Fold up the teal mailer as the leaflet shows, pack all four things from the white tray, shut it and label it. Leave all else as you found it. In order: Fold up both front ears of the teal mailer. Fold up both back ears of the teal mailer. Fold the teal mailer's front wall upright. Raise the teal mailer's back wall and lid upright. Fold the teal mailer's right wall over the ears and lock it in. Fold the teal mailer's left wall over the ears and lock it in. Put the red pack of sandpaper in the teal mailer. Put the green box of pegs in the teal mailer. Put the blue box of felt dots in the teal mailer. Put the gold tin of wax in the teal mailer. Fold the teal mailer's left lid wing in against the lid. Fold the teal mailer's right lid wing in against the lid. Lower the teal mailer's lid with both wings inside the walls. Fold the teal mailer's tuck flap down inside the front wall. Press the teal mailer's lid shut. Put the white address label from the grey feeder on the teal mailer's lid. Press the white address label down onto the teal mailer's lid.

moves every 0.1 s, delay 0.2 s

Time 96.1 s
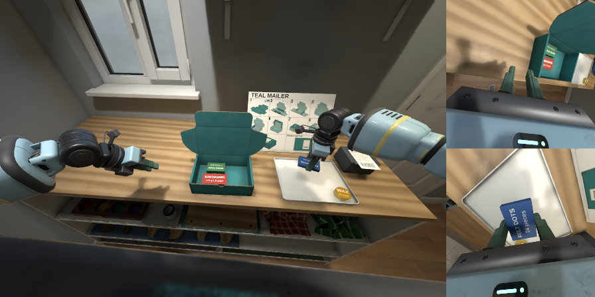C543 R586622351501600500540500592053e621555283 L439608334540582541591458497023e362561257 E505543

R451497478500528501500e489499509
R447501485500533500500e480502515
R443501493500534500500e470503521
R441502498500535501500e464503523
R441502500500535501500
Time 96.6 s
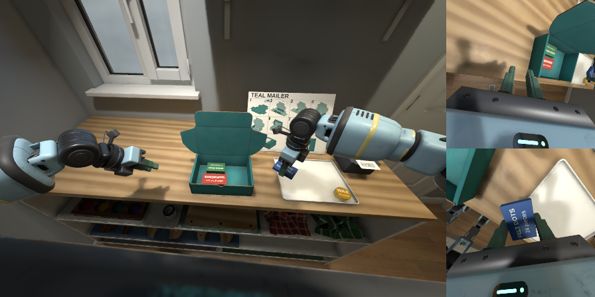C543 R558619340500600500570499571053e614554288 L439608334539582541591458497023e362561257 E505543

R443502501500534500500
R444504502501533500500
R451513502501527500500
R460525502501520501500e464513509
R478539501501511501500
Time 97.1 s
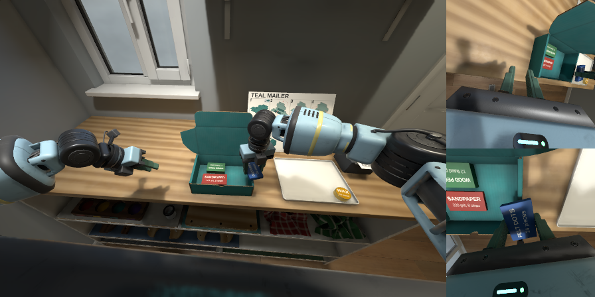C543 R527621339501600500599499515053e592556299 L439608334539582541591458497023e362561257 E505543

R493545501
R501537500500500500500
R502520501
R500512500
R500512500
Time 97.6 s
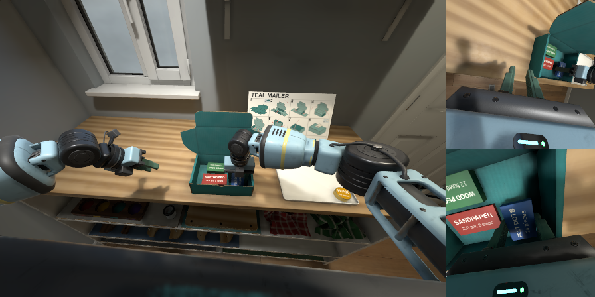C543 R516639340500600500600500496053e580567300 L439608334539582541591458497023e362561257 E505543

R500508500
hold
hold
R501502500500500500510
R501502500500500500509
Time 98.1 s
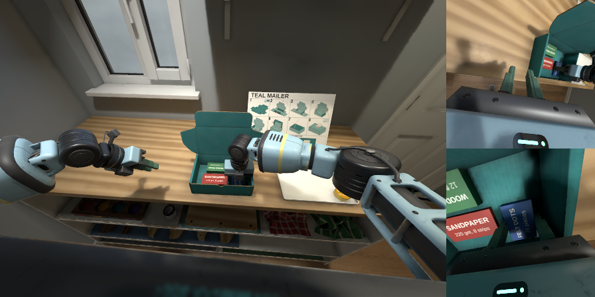C543 R515643340500600500600500496053e579569300 L439608334540582541591458497023e362561257 E505543

hold
hold
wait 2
R500479500
R500457499e507474504
R503445500502500500500
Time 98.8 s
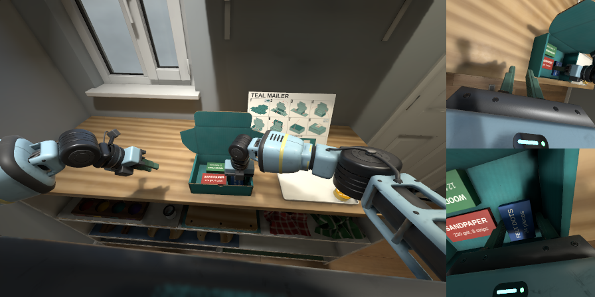C543 R516643340499600500600501496062e580569300 L439608334540582541591458497023e362561257 E505543

R510451498503500499500
R528469496504500499500
R547487493505500500500
R560499492506500500500e557494477
R563502491506500500500e556494472
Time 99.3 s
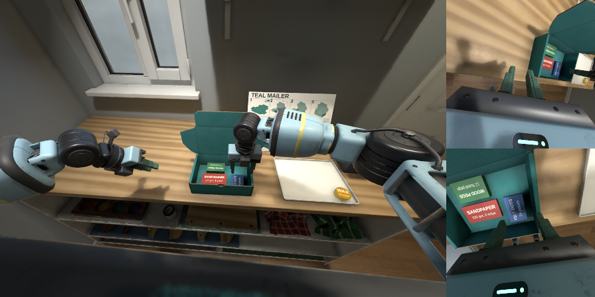C543 R522621339501600505600500497062e589556300 L439608334540582541591458497023e363561257 E505543

R564504490506500500500e554497467
R563505490506500499500e551500463
R564505491506500499500e547500459
R563505492506500500500e543500456
R564505491506500500500e539500452
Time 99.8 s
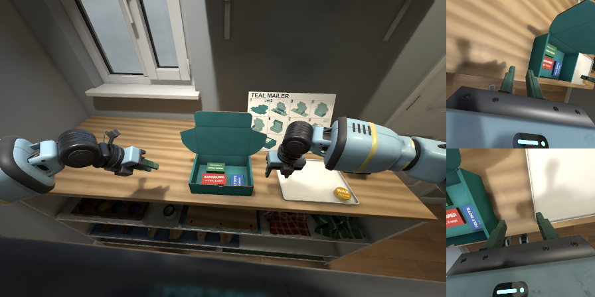C543 R555621335501599517600500497062e619554284 L439608334540582541591458497023e362561257 E505543

R563505491506500499500e534500451
R560504492506500499500e528499453
R558505492505501500500e522499457
R556503493
R553502493501500500500
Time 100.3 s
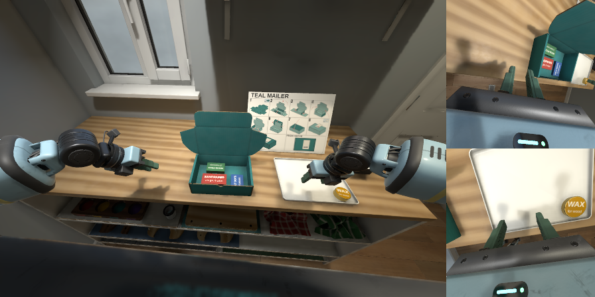C543 R589624331501596528600500497062e639554259 L439608334540582541591458497023e362561257 E505543

R552504493
R548504493
R531502496
hold
R500500500
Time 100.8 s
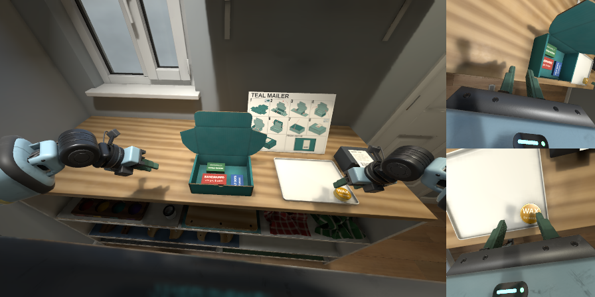C543 R618626328501595531600500496062e647554241 L439608334540582541591458497023e362561257 E505543

hold
R500502500500500500514
R502512502
R503522503
R502524502
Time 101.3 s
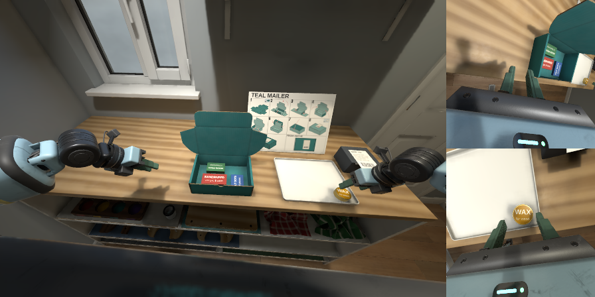C543 R621626327501595531600500496068e647554240 L439608334540582541591458497023e362561257 E505543

R500519501
R500517501
R501516500
R500510500
hold
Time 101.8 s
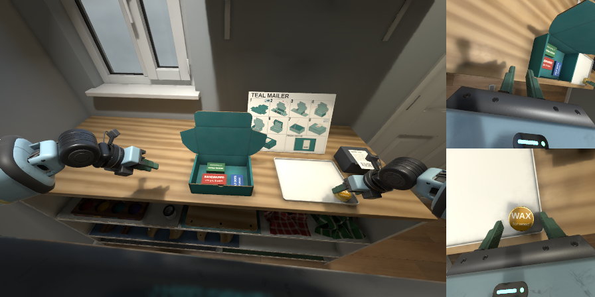C543 R622637328501595531600500497076e646557243 L439608334540582541591458497023e362561257 E505543

hold
R499500500500500500496
hold
R500501500500500500496
R500501500500500500496
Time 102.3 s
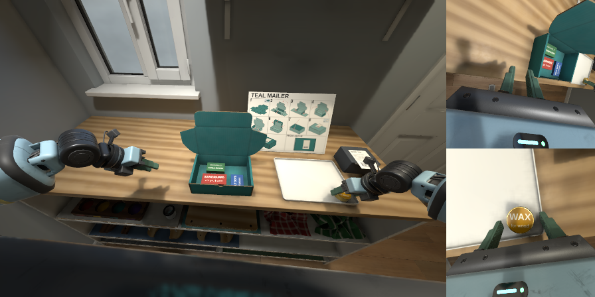C543 R622639328501595531600500496074e646558244 L439608334540582541591458497023e362561257 E505543

R500500500500500500496
R500500500500500500496
R500500500500500500496
R500500500500500500496
R500500500500500500496
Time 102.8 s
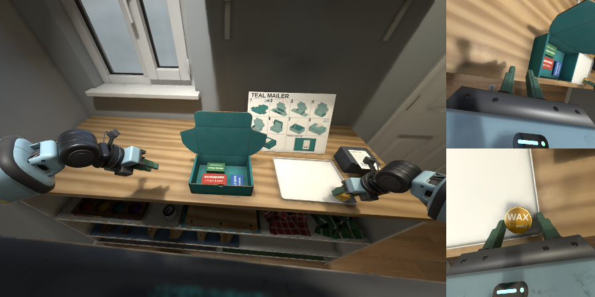C543 R622639328502595531600500496065e646558244 L439608334540582541591458497023e362561257 E505543

R500500500500500500496
R500500500500500500496
R500500500500500500496
R500500500500500500496
hold
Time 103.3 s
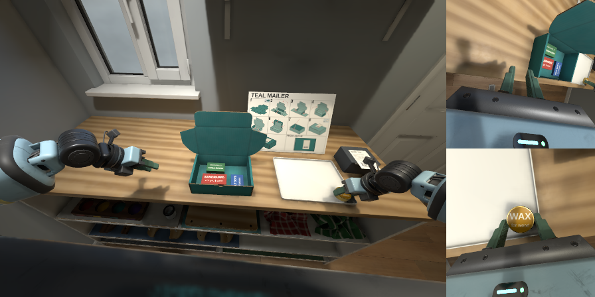C543 R622639328502595531600500496055e646558244 L439608334540582541591458497023e362561257 E505543

R500500500500500500496
hold
R500500500500500500505
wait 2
R500478500 L502498512491493493500
R498457501e503485492 L503496524481485486500
R489451504500500501500 L504494529478482483500
R477460506 L504495529478482483500
R462476510 L504496528478482483500
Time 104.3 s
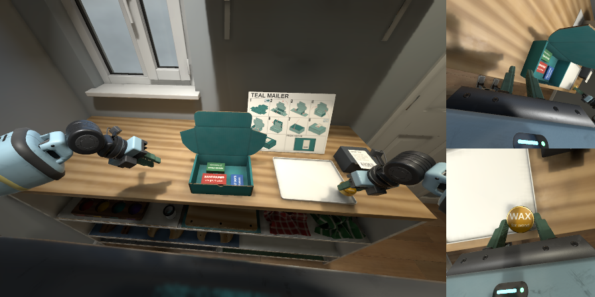C543 R621627329502595531600499496054e646555242 L440607341546583532583447518023e364564262 E505543

R449490514 L504494528478482483500
R441498516 L503494529478482483500
R438499516e481499544 L503495529478482483500
R438498516e476498546 L504495528479483483500
R437498516e472500547 L504495528479483483500
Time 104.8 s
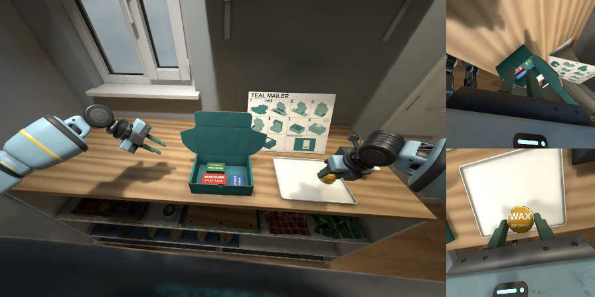C543 R596619335501595531600500496054e642553254 L442604356564575517550442565023e373569275 E505543

R437498517e467501546 L504494528478482484500
R438499517500500500500e463502545 L504496528478482484500
R438497517e459501542 L504493528479482483500
R438499516e455502539 L504497528478482483500
R437498516e451502536 L504494529478482483500
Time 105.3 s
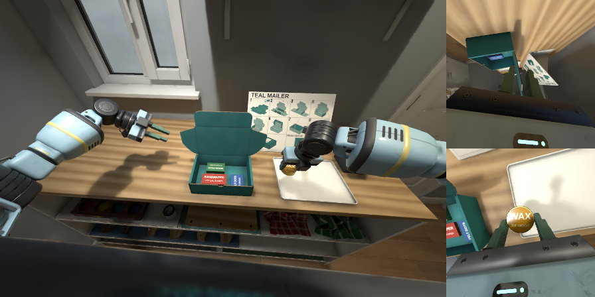C543 R562617343501595531600500496054e626553278 L444600371581557513508467594023e384573286 E505543

R438499516e448502532 L504495526480483485500
R440499515501500500500e447503528 L502499516488489491500
R444499515e449502522 L500498506496496497500
R453511515
R465523515 L500500499
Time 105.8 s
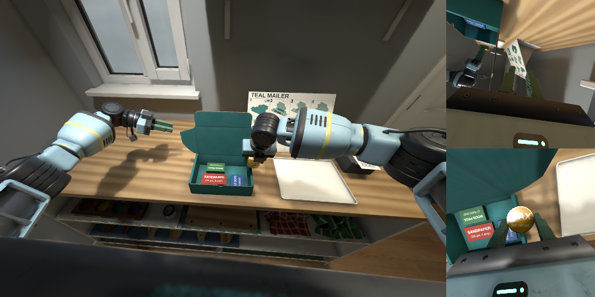C543 R528617351501595531600500496054e598554296 L446598383589541520478500598023e394575294 E505543

R482537515
R496544513
R502536508
R502521503
R501513500e497503500
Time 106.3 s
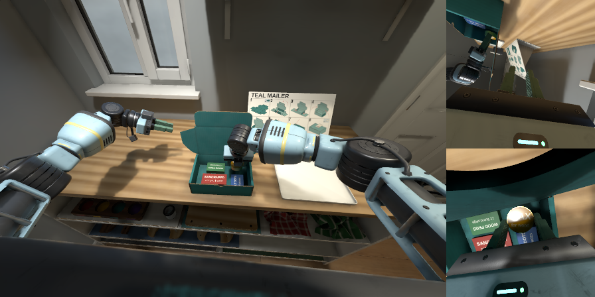C543 R515634357501595530600500496054e580563301 L446598383589541520478500597023e394575294 E505543

R501512499500500499500e497503500
R501507500e498503500
R501503500
hold
hold
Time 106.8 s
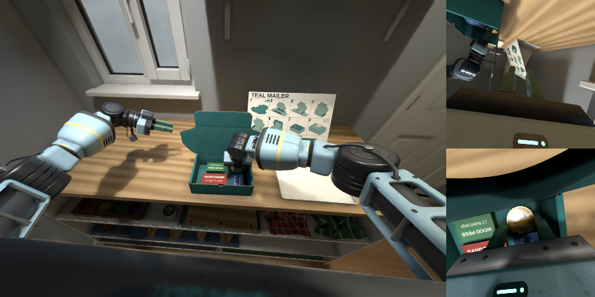C543 R515640358502595531600500496054e578567301 L446598383589541520478500598023e394575294 E505543

R500500500500500500510 L509500501500500500540
R500501500499500500509 L518500503500500500540
R500505500495500501500 L522501503500500500540
R500510500490500501500 L521500503500500500528
R500512500488500500500 L520500503
R500511500488500500500 L518500501
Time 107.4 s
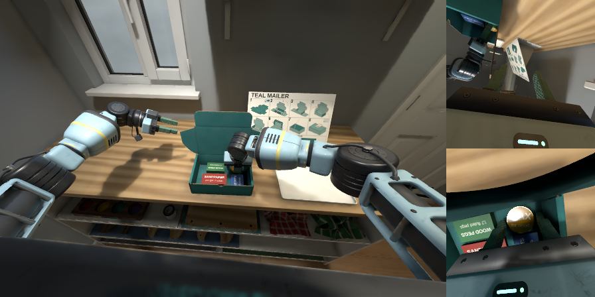C543 R515640358501596528600500496063e577568301 L452598384589541520478500598062e396575296 E505543

R500508500492500500500 L511500486500502500500
L505501471500505500500e478504484
L506501467500508500500
L512500471500510500500
L522499478500512499500
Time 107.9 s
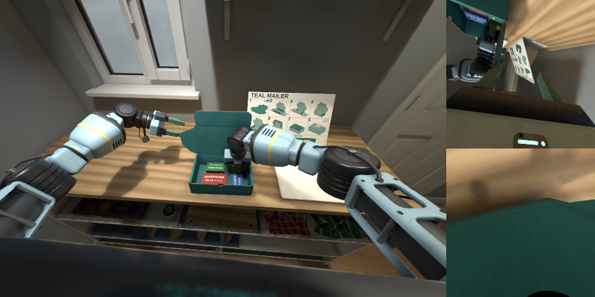C543 R515643359500599513600500496062e571570301 L460598379590541517481500598075e394577294 E505543

L528498484500511499500
L532498491500510500500
L530498497500508500500
L520499500
L508500501
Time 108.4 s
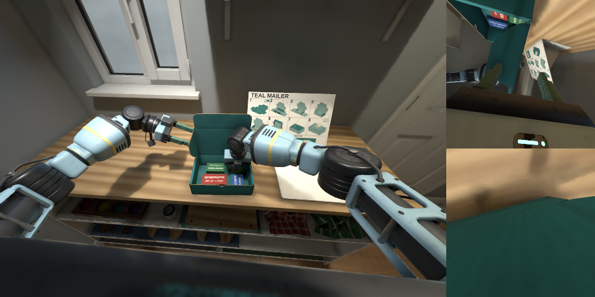C543 R515643358500599513600500497062e571570301 L471599368591541501499499600075e396579294 E505543

hold
L500500502
L501500502499500500460
L505500500500499500460
L509500499500498500460
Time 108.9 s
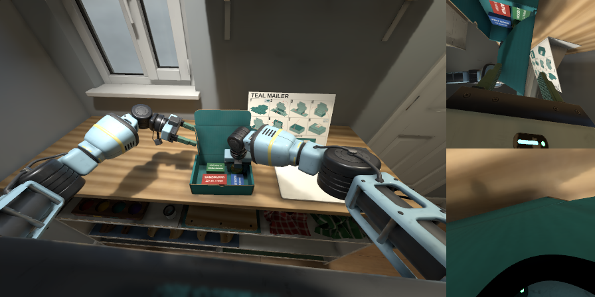C543 R515643358500599512600501497063e571570301 L476599368591541497503500600075e399579297 E505543

L511500499500498500460
R501503500 L511500499500498500465
R500486495 L508500499
R500465490500501500500e516479503
R501452488498505503500e520474502 L501500500500500500497
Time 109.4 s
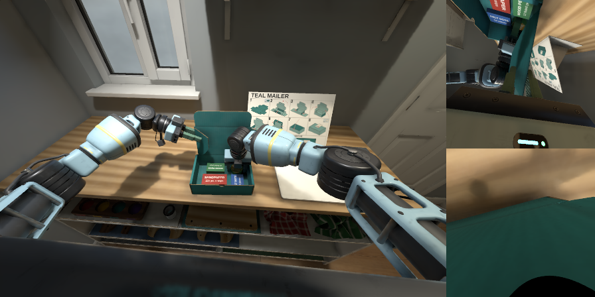C543 R515643358500599512600500496063e571570301 L480598367591541499501500600014e399580296 E505543

R505454487494510507500e523479499 L500500500
R513461487491516513500 L500500500
R522467488488521517500
R531476489486523519500
R537483490486524519500 L500500500500499500505
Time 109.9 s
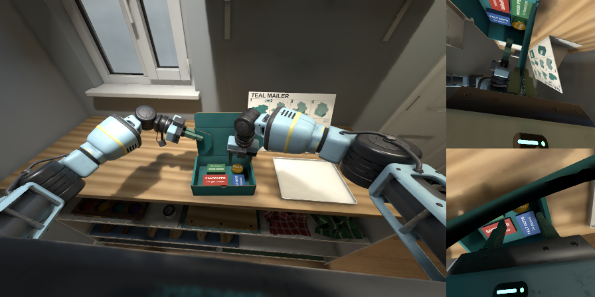C543 R518622352491599506598510482063e584560301 L481598366591541499501500600006e399580296 E505543

R540487490486524519500
R540487492487524519500
R539487496487523519500e539507474
R537486502487523519500
R529486516487524519500
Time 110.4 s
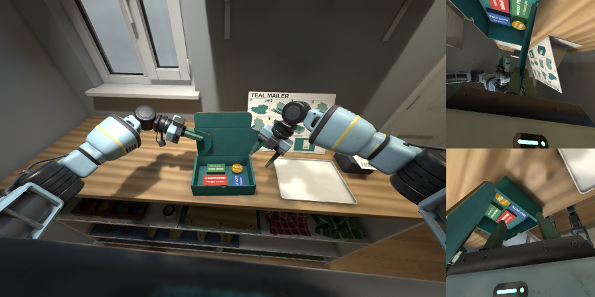C543 R538611347457590493572530437063e609564290 L481598366591541500500500600006e399580295 E505543

R519487530487524519500
R510489538487523518500
R504491541487523518500
R501491542487524519500
R501491542487524519500
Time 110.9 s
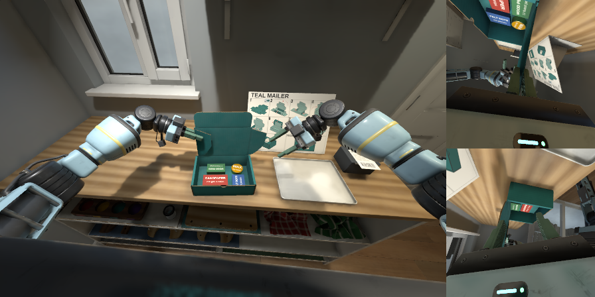C543 R551603358426568499526527407063e615568285 L481598366591541500500500600006e399580295 E505543

R501491542488524518500
R501492540489522517500
R501495525493514511500
hold
hold
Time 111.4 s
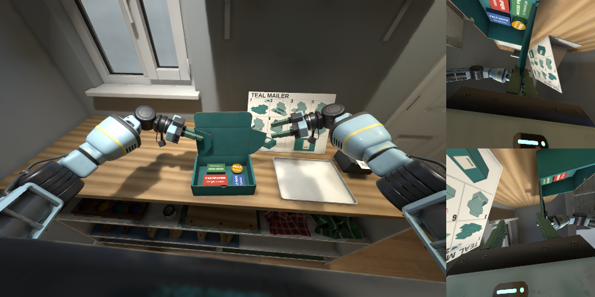C543 R552599380411541521478503402063e602571292 L481598366591541500500500600006e399580295 E505543

hold
R491501502500502499513
R482501504500504500500e504502497
R478501504500505500500
R480501501500504500500
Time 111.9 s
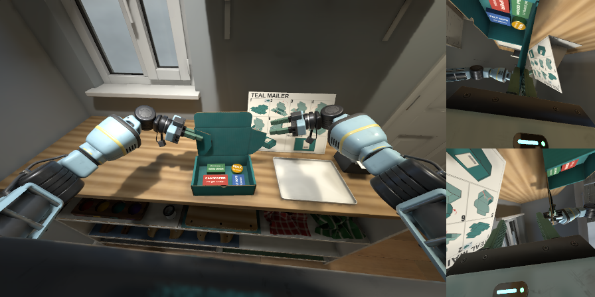C543 R551598383412539525473500404064e602572292 L481598366591541500500500600006e399580295 E505543

R487501485500498500500
R494501469500493500500
R492500466500489500500 L501500500500500500500
R484500471500486500500
R475500478500485500500
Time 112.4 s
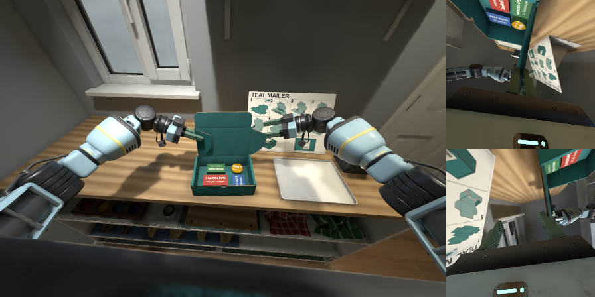C543 R542598377412539525472500404076e608575288 L481598366591541500500500600006e399580295 E505543

R467500484499485500500
R464500492499486500500
R467500497500489500500 L501500501
R478499500
R491500501
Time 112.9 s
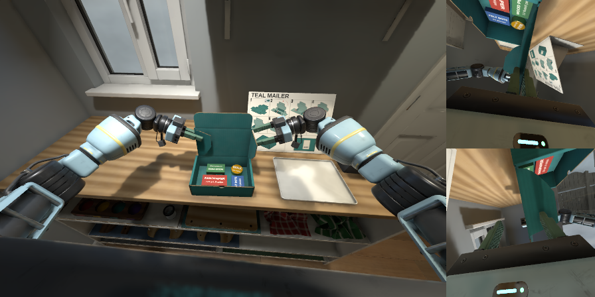C543 R530598367408540502498500400076e601575291 L481598366591541499501500600006e399580296 E505543

R499500501500500500500
hold
hold
R493500500500500500460e498497501
R487500501500500500460e496497502
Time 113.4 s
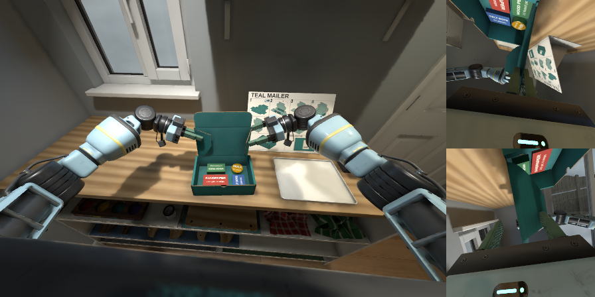C543 R525598366408540497503500400076e596575294 L481598366591541500500500600006e399580295 E505543

R485499501500500501460e494499503
R486501501500501500460e494502502
R492500501500501500466e496501501
R497500500
hold
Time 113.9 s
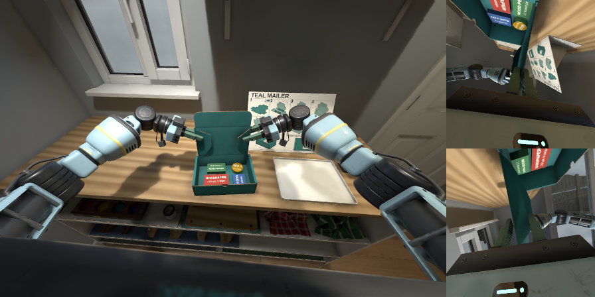C543 R519598366408539497503500400026e594574295 L481598366591541500500500600006e399580295 E505543

R500501501500501500497
hold
hold
R500502494508501500500 L500501493507500500500
R500503488515501500500 L501501487514500500500e480503486
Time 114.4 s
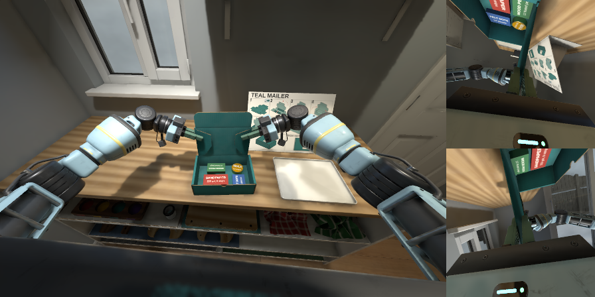C543 R519598366408539496504500400008e593574295 L481598366591541500500500600006e399580296 E505543

R500504484517501500500 L501502483517500501500
R500506484517501501500 L501503483517501501500
R500507485518501501500 L501504484517501501500
R500508486517501501500 L501505484517501500500
R500509486517501501500 L502506484517501500500
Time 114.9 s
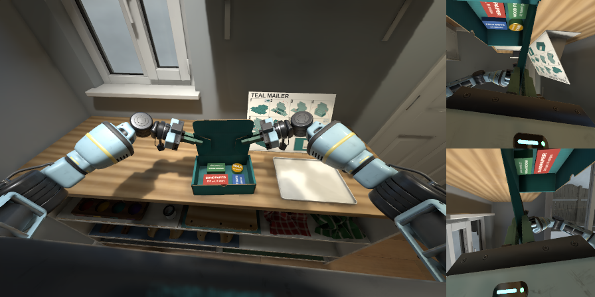C543 R519599360408538505504523403008e604579288 L481599360591541510500476597006e391582289 E505543

R500511486517501501500 L502506484517501501500
R500512487517501501500 L502507485517501501500
R499513488518501501500e512514481 L502508485517501500500
R499514488517501501500e509514481 L502509486517501500500
R499515489517501501500 L502510487517501500500
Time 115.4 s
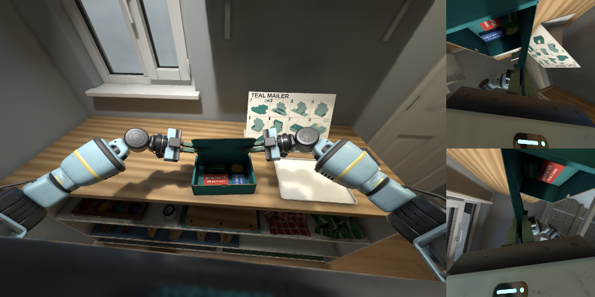C543 R520602352407533517504553416008e613587278 L481602352590537523501446584006e383586279 E505543

R499516490517501501500 L502510488517501500500
R499517491517502501500 L502511489517501500500
R498517492517501501500 L502512490517501500500
R498516493515501500500 L502512491516500500500
R498512496509501500500 L501508494510500500500
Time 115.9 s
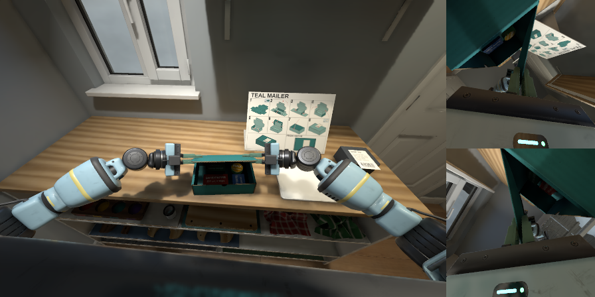C543 R520608346407524526502578438008e616596269 L481608346590529533502422563006e380591270 E505543

hold
hold
hold
L502500500500501499524
hold
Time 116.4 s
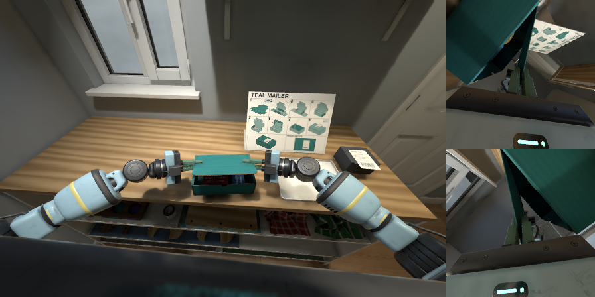C543 R520612344406519530502587450007e615601264 L481612343589524538502413550006e380595265 E505543

hold
L500500502499500500500
hold
hold
hold
